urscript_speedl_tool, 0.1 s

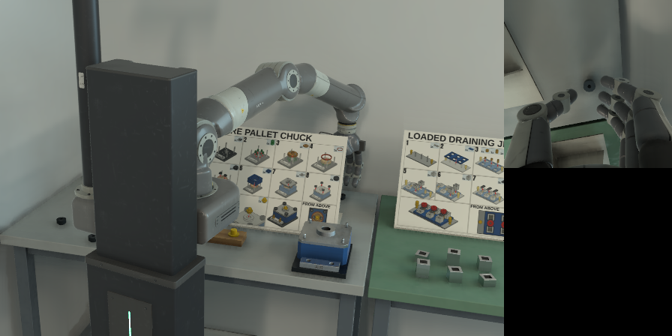R 320 763 2004, 1 100 3, 48 -3 88, 38, tips 0 -32 176, 30 30 178, 0 29 178, -30 29 178. Base. Camera 1575, 1 34 94, 100 -3 0

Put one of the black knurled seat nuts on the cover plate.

speedl(in_tool([0.010, 0.013, 0.031, 0.00, -0.02, 0.14]), a=5)
rq_move(192)
set_thumb([0.000, 0.000, 0.000])
set_index([0.000, 0.000, 0.000])
set_middle([0.000, 0.000, 0.000])
set_ring([0.000, 0.000, 0.000])
set_base([0.000, 0.000, 0.00])
